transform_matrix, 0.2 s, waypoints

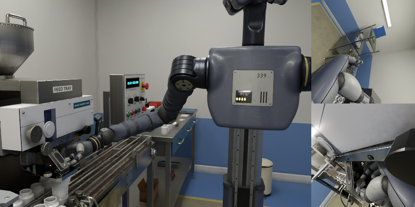R 261 -594 1066, 91 32 -27, 33 -94 -2, 9, tips 15 30 124, 15 63 124, 7 44 63, -10 42 57, -22 41 51. L 358 -30 1601, 29 -95 13, -88 -21 42, 96, tips 15 12 123, 21 -106 124, 4 -106 125, -13 -107 122, -28 -104 102. Camera 1020 -70 1380, -96 -27 -12, -27 96 0
right matrix: 0.264 0.328 0.907 0.261 0.073 -0.944 0.320 -0.594 0.962 -0.018 -0.273 1.066; gripper: 0.009; thumb: 0.015 0.030 0.124; index: 0.015 0.063 0.124; middle: 0.007 0.044 0.063; ring: -0.010 0.042 0.057; little: -0.022 0.041 0.051
left matrix: 0.368 -0.884 0.290 0.358 0.234 -0.214 -0.948 -0.030 0.900 0.417 0.128 1.601; gripper: 0.096; thumb: 0.015 0.012 0.123; index: 0.021 -0.106 0.124; middle: 0.004 -0.106 0.125; ring: -0.013 -0.107 0.122; little: -0.028 -0.104 0.102

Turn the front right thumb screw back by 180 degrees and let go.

right matrix: 0.274 0.116 0.955 0.262 0.014 -0.993 0.116 -0.594 0.962 -0.018 -0.274 1.065; gripper: 0.000; thumb: 0.017 0.051 0.117; index: 0.018 0.048 0.120; middle: 0.007 0.045 0.063; ring: -0.011 0.042 0.057; little: -0.021 0.041 0.052
left matrix: 0.368 -0.883 0.290 0.358 0.234 -0.214 -0.948 -0.031 0.900 0.416 0.128 1.601
